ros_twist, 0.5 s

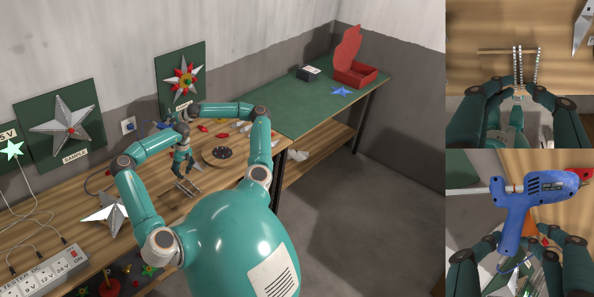R 709 -224 174, 69 27 -67, -72 30 -62, 40, tips 0 -38 146, 12 35 147, -12 3 147. L 440 -128 120, 1 1 -100, -6 -100 -1, 18, tips 0 18 145, 12 -17 146, -12 -17 146. Base. Camera -544 591 1223, 56 -55 -62, -69 -73 2

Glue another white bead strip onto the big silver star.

right_twist: {linear: {x: 0.000, y: 0.000, z: 0.000}, angular: {x: 0.00, y: 0.00, z: 0.00}}
right_gripper: {position: 0.025}
right_thumb: {thumb_x: 0.000, thumb_y: 0.000, thumb_z: 0.000}
right_index: {index_x: 0.000, index_y: 0.000, index_z: 0.000}
right_middle: {middle_x: 0.000, middle_y: 0.000, middle_z: 0.000}
left_twist: {linear: {x: -0.004, y: -0.091, z: -0.094}, angular: {x: 0.00, y: 0.01, z: 0.00}}
left_gripper: {position: 0.018}
left_thumb: {thumb_x: 0.000, thumb_y: 0.000, thumb_z: 0.000}
left_index: {index_x: 0.000, index_y: 0.000, index_z: 0.000}
left_middle: {middle_x: 0.000, middle_y: 0.000, middle_z: 0.000}
cmd_vel: {linear: {x: 0.000, y: 0.000}, angular: {z: 0.000}}
